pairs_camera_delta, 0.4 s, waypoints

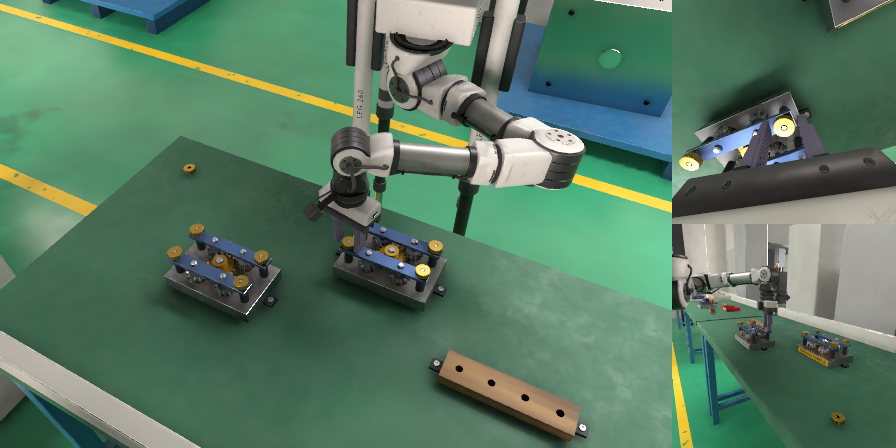R 25 32 1062, 1 68 73, -78 -45 43, 37. Base. Camera 887, -1 -69 -73

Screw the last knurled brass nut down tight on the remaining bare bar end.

position x=-2 y=-16 z=-13 rotation rx=+0.0 ry=-2.6 rz=-2.8 | base forward=+0 left=+0 turn_left=+0.0
